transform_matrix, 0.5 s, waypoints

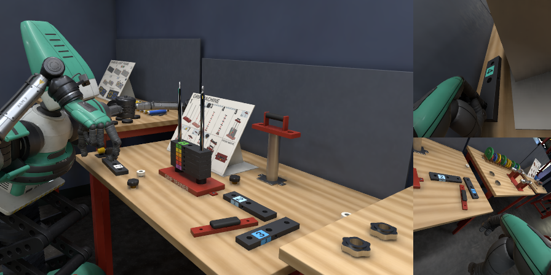R 464 -223 220, -1 0 -100, 100 0 -1, 64, tips 15 7 124, 23 87 126, 6 87 126, -10 40 66, -21 39 60. L 533 705 16, 27 2 -96, -94 24 -25, 0, tips 21 -44 80, 18 -46 124, 6 -44 75, -10 -40 66, -22 -39 60. Base. Camera 934 -957 483, -25 94 -25, 97 26 2
right matrix: 0.004 1.000 -0.011 0.464 1.000 -0.004 0.000 -0.223 0.000 -0.011 -1.000 0.220; gripper: 0.064; thumb: 0.015 0.007 0.124; index: 0.023 0.087 0.126; middle: 0.006 0.087 0.126; ring: -0.010 0.040 0.066; little: -0.021 0.039 0.060
left matrix: -0.231 -0.936 0.267 0.533 -0.970 0.244 0.017 0.705 -0.081 -0.254 -0.964 0.016; gripper: 0.000; thumb: 0.021 -0.044 0.080; index: 0.018 -0.046 0.124; middle: 0.006 -0.044 0.075; ring: -0.010 -0.040 0.066; little: -0.022 -0.039 0.060
base: 0.000 0.000 0.000

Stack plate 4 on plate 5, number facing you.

right matrix: 0.004 1.000 -0.009 0.465 1.000 -0.004 -0.010 -0.224 -0.010 -0.009 -1.000 0.220; gripper: 0.065; ring: -0.010 0.040 0.065
left matrix: -0.007 -0.987 0.158 0.481 -0.985 0.034 0.171 0.743 -0.174 -0.154 -0.973 0.016; thumb: 0.022 -0.044 0.081; index: 0.017 -0.046 0.123; middle: 0.006 -0.043 0.075
